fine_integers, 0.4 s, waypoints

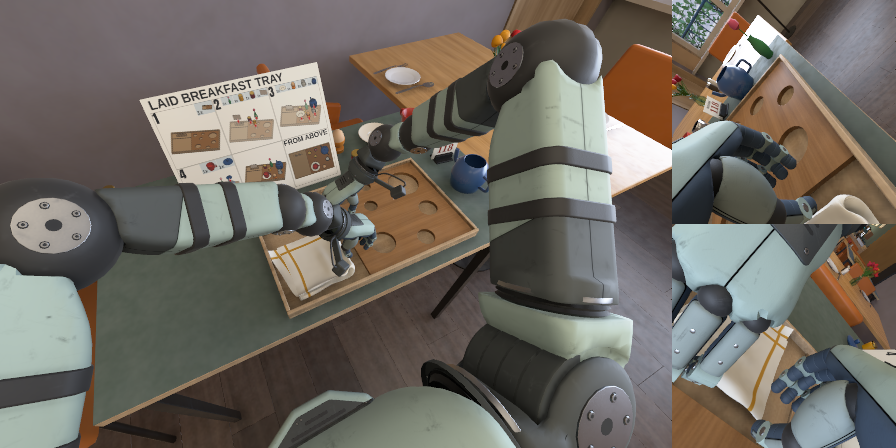R 491 -227 76, -1 0 -100, 16 99 0, 28, tips 13 19 104, 18 60 105, 3 60 105, -11 60 102. L 394 -221 76, 1 0 -100, -14 99 0, 28, tips 13 -19 104, 17 -60 105, 3 -60 105, -11 -60 102. Base. Head -26 53. Camera 121 -35 604, 54 -26 -80, -44 -90 0
49086,-22706,7633,-2534,-31255,18,2823,1294,1902,10398,1759,5981,10542,295,5990,10536,-1077,5998,10219,39416,-22079,7575,-2138,31268,26,2833,1277,-1873,10404,1743,-5956,10501,339,-5977,10517,-1072,-6015,10203,0,0,0,-4569,9256

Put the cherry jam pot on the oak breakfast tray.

49101,-22498,7700,-2531,-31255,12,2863,1267,1804,10450,1762,5964,10536,296,6040,10551,-1073,5952,10207,39341,-21873,7593,-2141,31267,33,2863,1296,-1786,10463,1741,-6028,10570,326,-5963,10523,-1092,-6027,10199,-15,17,3,-4569,9256
